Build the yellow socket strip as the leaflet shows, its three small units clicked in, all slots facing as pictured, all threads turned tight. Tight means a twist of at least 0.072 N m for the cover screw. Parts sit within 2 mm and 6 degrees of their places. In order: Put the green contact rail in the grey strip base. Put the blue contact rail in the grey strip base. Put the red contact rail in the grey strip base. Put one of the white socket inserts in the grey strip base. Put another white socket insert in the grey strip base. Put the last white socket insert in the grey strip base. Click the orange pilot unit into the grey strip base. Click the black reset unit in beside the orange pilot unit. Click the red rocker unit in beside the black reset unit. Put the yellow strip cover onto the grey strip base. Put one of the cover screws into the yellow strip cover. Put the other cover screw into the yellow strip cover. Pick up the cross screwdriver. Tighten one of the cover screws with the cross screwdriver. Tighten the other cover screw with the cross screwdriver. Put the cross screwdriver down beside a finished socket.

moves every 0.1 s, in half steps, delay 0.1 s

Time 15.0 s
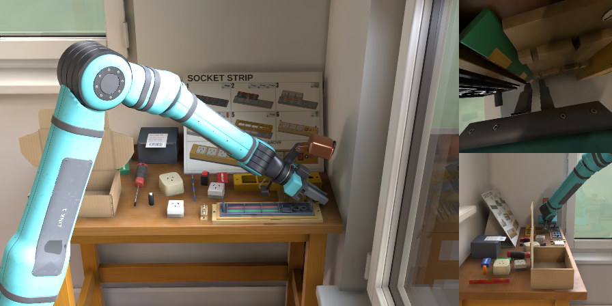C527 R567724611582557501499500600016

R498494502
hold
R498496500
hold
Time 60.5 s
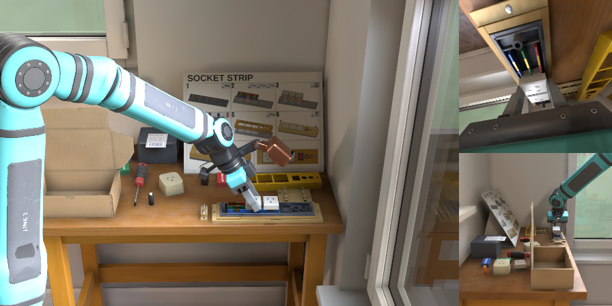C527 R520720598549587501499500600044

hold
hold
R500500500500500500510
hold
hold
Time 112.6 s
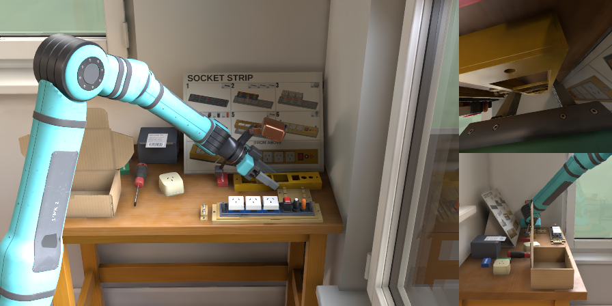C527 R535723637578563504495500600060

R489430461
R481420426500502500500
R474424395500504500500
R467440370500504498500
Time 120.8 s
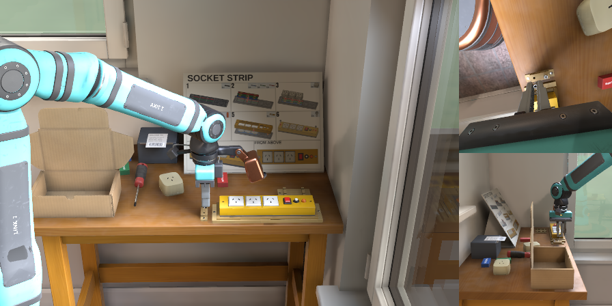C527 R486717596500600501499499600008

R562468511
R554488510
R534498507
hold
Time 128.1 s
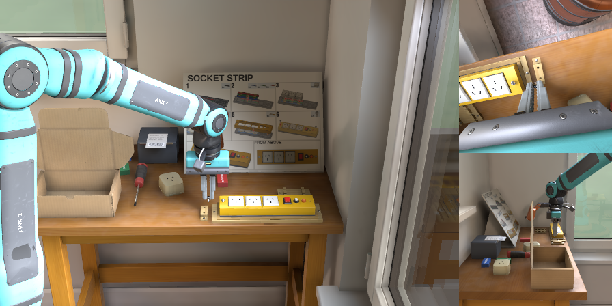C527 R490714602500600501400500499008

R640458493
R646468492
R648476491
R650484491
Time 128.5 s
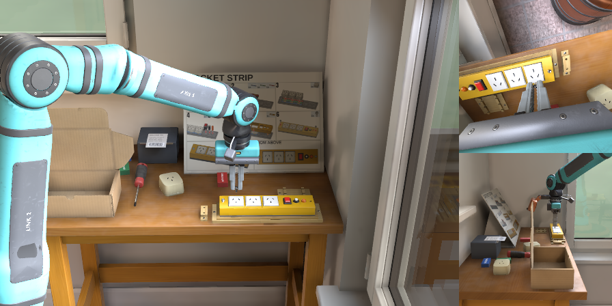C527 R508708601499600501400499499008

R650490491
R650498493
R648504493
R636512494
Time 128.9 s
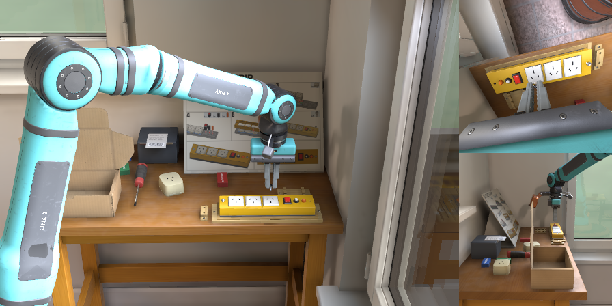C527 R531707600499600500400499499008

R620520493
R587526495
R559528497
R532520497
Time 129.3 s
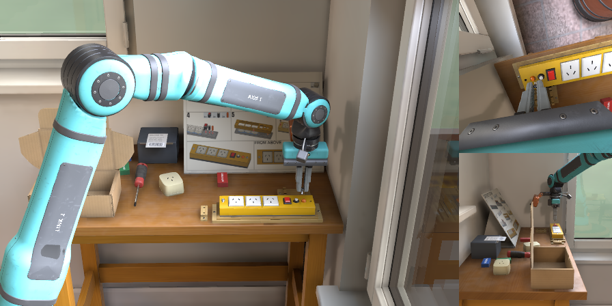C527 R550709599499600500400499499008

hold
R504502499
hold
hold
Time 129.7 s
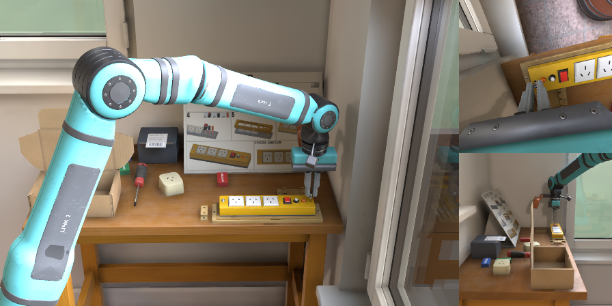C527 R555712598500600500400500499008

hold
R498500500
R498502500
R498506500
R498508500
R498508500
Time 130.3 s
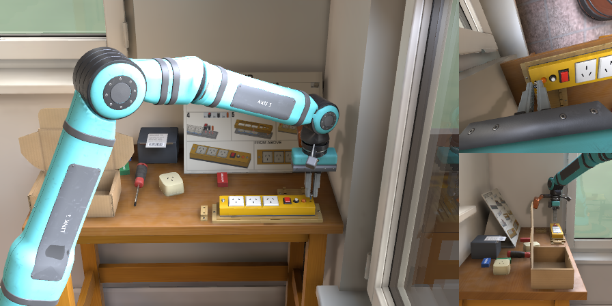C527 R555713599500600500400500499008

R498508500
R498508500
R498508500
hold
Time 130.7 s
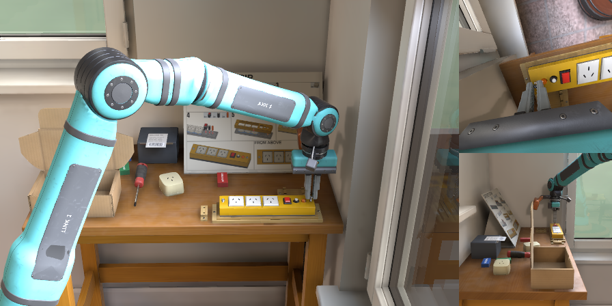C527 R555715599500600500400500499008

hold
hold
hold
R496498499502500500510
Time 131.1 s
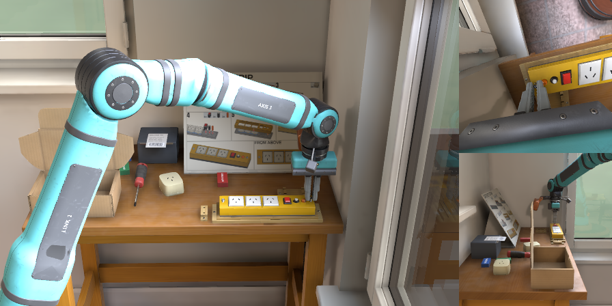C527 R555716599500600500400500499008

R496498501502500500507
hold
R498496500
hold
hold
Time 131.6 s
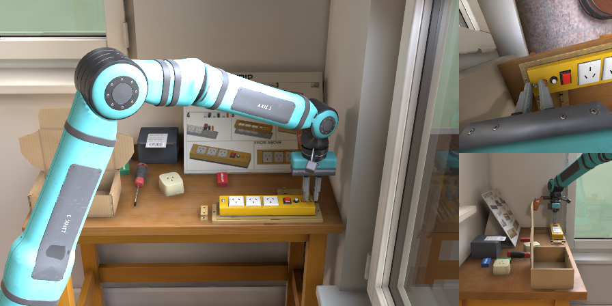C527 R555716599500600501400500499015

R498486498
R496476499
R479458507500498502500
R456448516499494504500
R419450531499486506500
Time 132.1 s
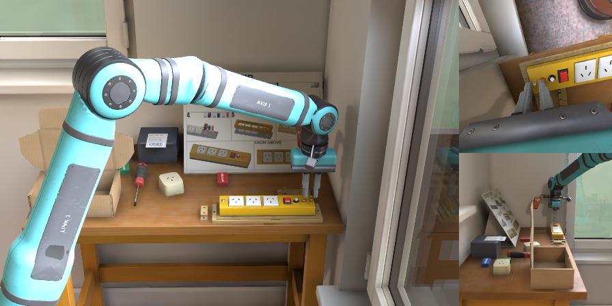C527 R554712599499600501400499498015

R388460540500480508525
R365474547500474508500
R354484552500472510500
R350490552500472510500
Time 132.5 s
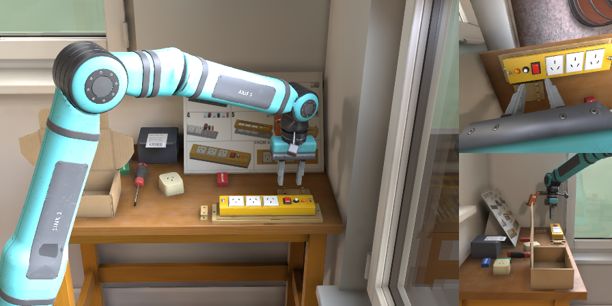C527 R538707605496600501401496488040

R348494553501472512500
R348496553501472512500
R348496553501472512500
R347498551503472512500
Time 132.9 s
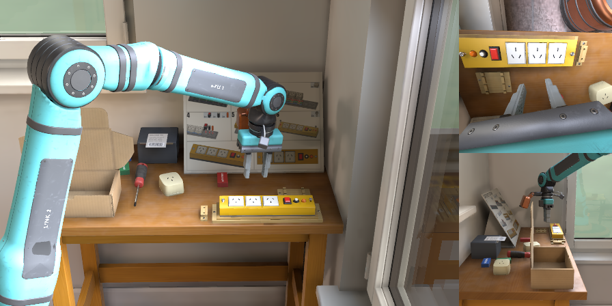C527 R513706614490599499405490472040

R347498549503472512500
R347498547503470512500
R347498547503470512500
R345500547503472512500
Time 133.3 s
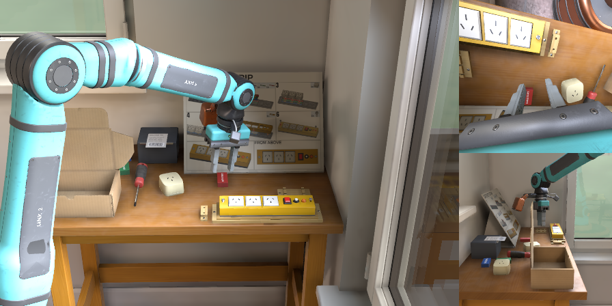C527 R493706621485599498410486459040

R347504549503474512500
R350508554503484512500
R356512561503496512500
R363520574503514512500
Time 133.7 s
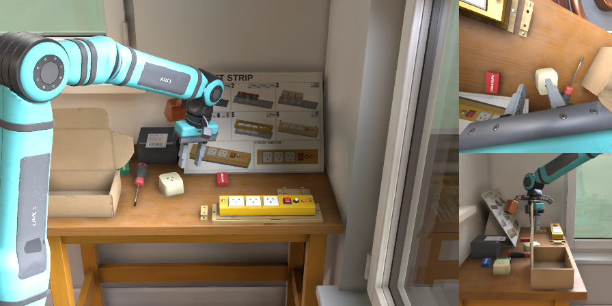C527 R470707629480598497416482448040

R371526583500530510500
R378534585498548509500
R385536581496560509500
R402534565496562509500
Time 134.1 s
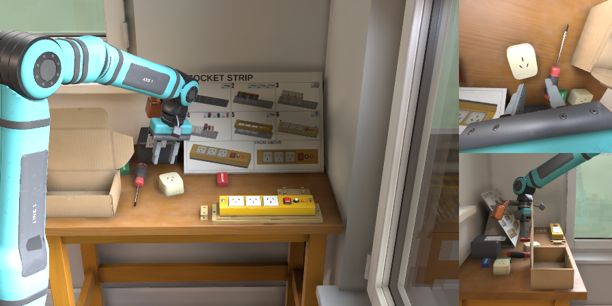C527 R451711641476597500411477461040

R423526548495556507500
R448518532497544507500
R468510520499532504500
R482506510
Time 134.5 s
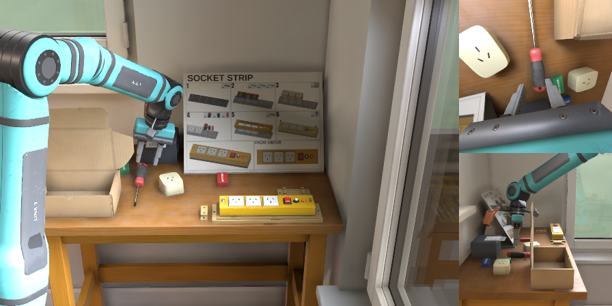C527 R440716649473596505404474488040

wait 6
R502498498
hold
hold
R496516501
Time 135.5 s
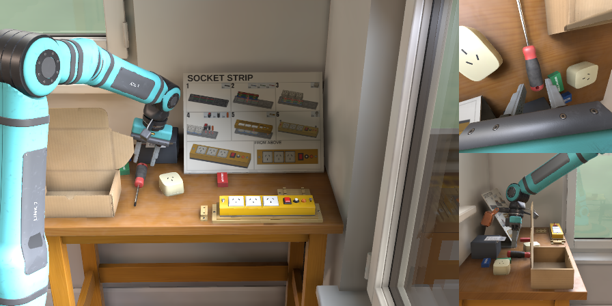C527 R438716650472596507404473494040

R489532505
R485544505498500500500
R486542503
R490532500
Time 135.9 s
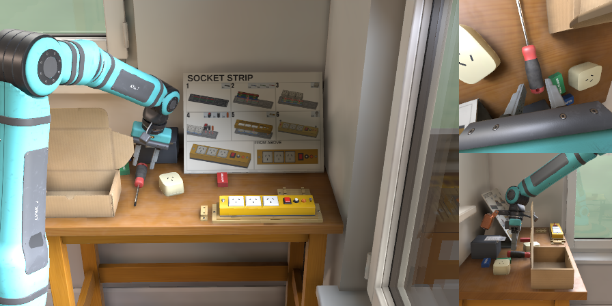C527 R437720651472596506404473494040

R493522497
hold
hold
hold
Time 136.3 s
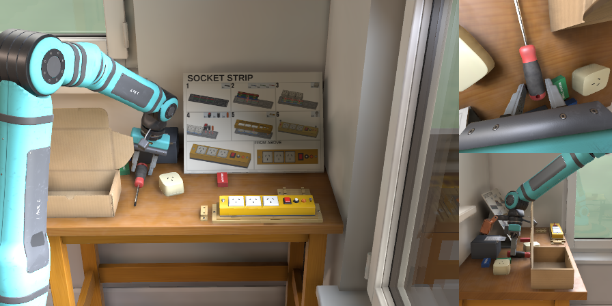C527 R436725651472596506404472494040

R500498498502500500497
hold
R500498498500500500497
R500496498500500500500
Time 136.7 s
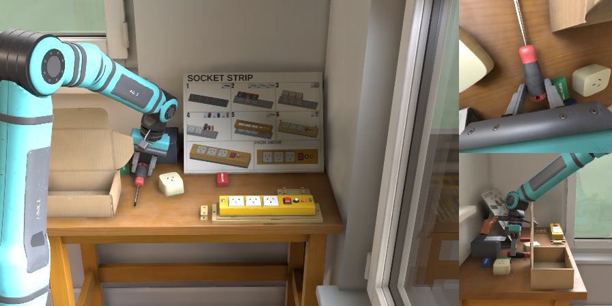C527 R436725651472596506404473494037

R500498500500500500497
hold
R500498498500500500497
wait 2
R500488498
R502476498
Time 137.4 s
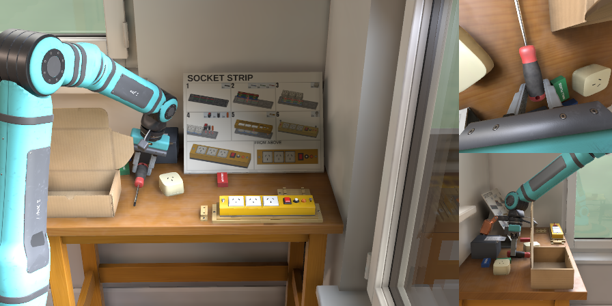C527 R436725651472596506404473494033

R505458495502498500500
R512442491504494501500
R529424483511486502500
R550412476517478502500
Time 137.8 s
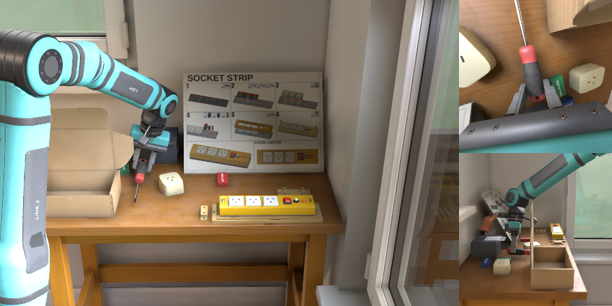C527 R436721651472596506404473493033

R574404473527472500500
R590402471535466500500
R602410471543464500500
R609416467549462501500
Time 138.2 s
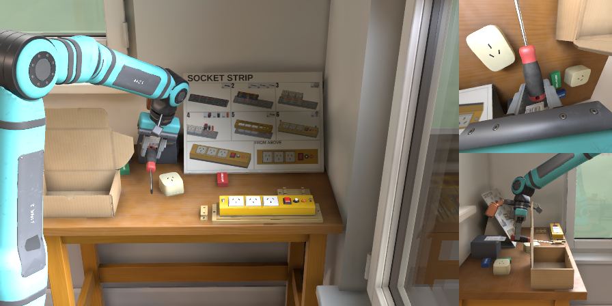C527 R445708647470595514406474478033

R612422462552464503500
R612426458555468506500
R607430457563476515500
R603436458571484525500
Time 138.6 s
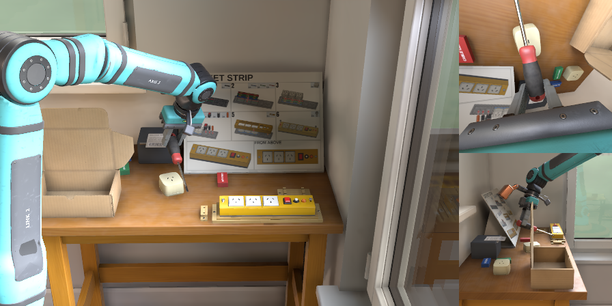C527 R462695642465588532413482454033

R594442460579494533500
R588446462583502539500
R585450460585510538500
R587454458585518538500
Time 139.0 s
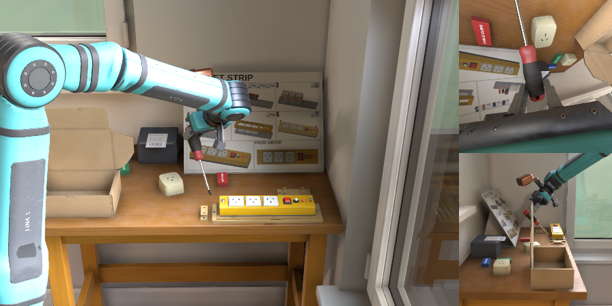C527 R476687636450564559418489443033

R585466452580522535500
R581476449570524529500
R564486455554520523500
R546494467538516516500
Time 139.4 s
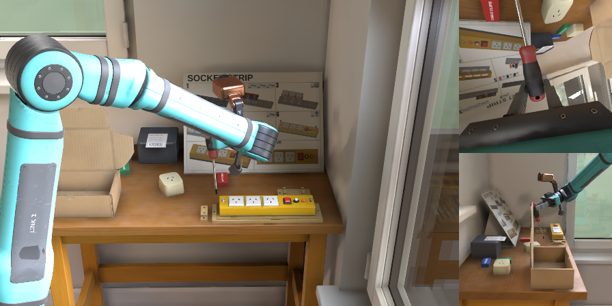C527 R489681629449524583414497448033

R526504480
R510516491
R503520497
R498522498
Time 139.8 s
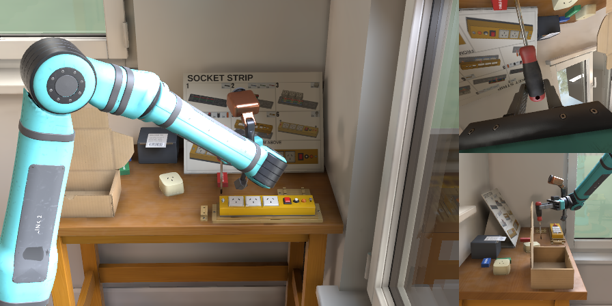C527 R495681625454506589411499454033

R498518498
R498514498
hold
R498512500
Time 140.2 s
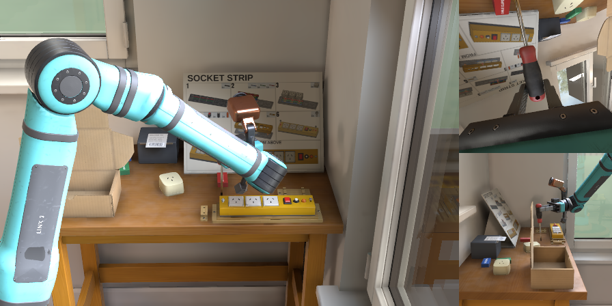C527 R495684625454505589411500454033

hold
hold
R498510500493500497500
R498508498486500493500
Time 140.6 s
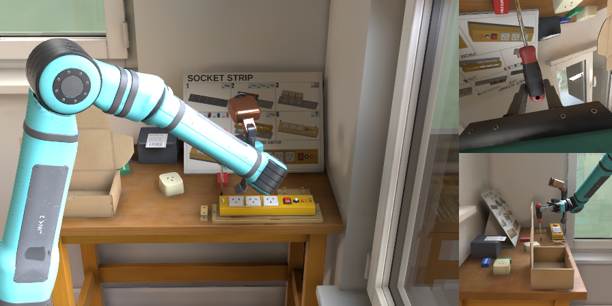C527 R495684625454504589411500454033

R498508498477500487500
R497510497465498481500
R497510495453498476500
R497508495446498471500
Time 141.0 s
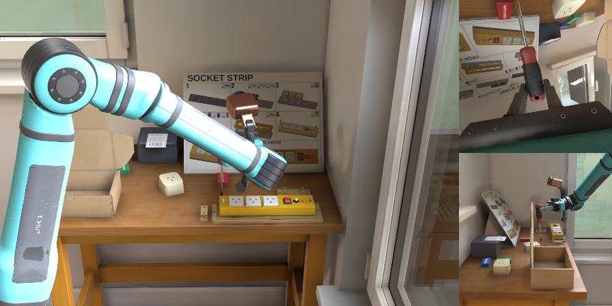C527 R495684625454513588411499454033

R498508492441500466500
R500506492439500465500
R500506492436500463500
R502504491436500463497
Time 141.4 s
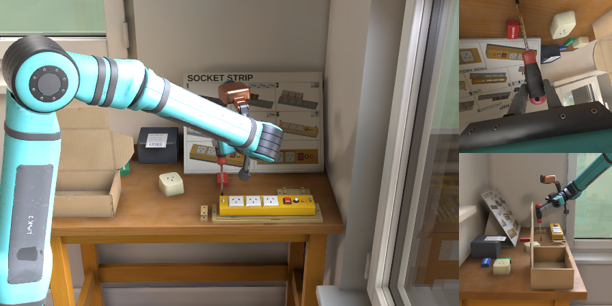C527 R495686624457544579412498453032

R500502492439500465500
R502502489439500465500
R502500489441500464500
R502498489439500465500
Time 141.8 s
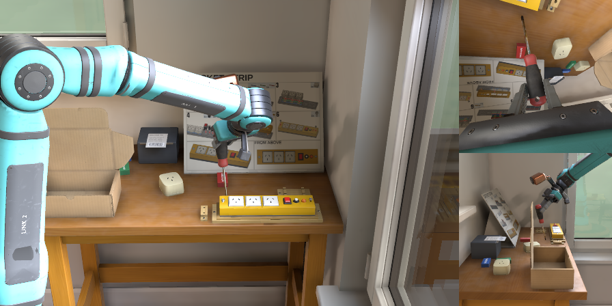C527 R495687623467574559412498453032

R502500491439500467500
R502500491439502467500
R502500491441502466500
R502500491445500467500
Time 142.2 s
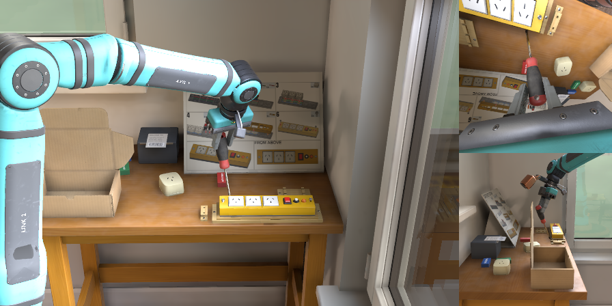C527 R496688621484595528411499454032

R501498494455500475500
R501498494467500481500
R501496496477500487500
R499498494484500491500
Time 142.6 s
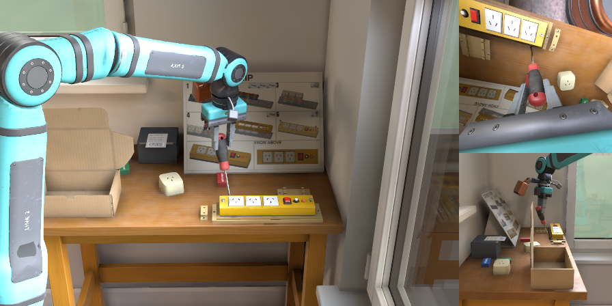C527 R496688621496600507411500454032

R499498496488500494500
hold
hold
hold
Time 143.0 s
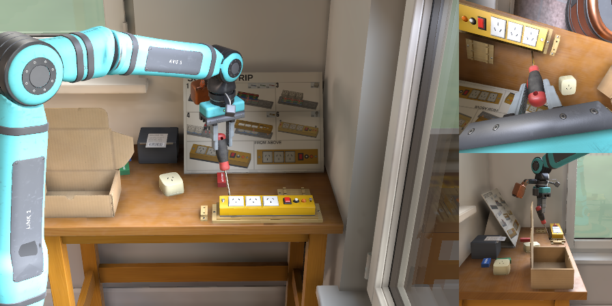C527 R496688620500600500411500454032

hold
R496488501
R497478505500502500500
R497462505502510500500
R499454504506522499500
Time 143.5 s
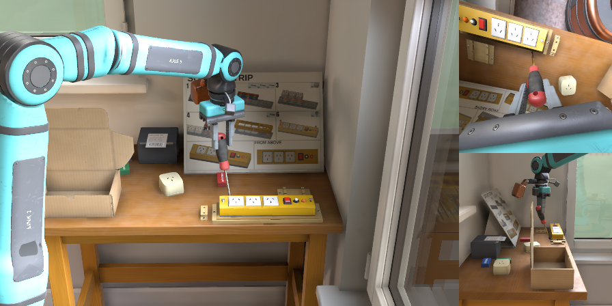C527 R496687621500600500411500454032

R499458506511544495500
R499468513517566494500
R498480517521582495500
R499488521526592496500
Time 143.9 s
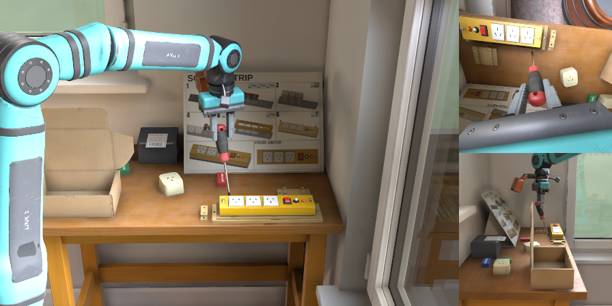C527 R496681622502600504404503471032

R501494522527596494500
R505494521531596491500
R511496520532596489500
R518498516535594484500
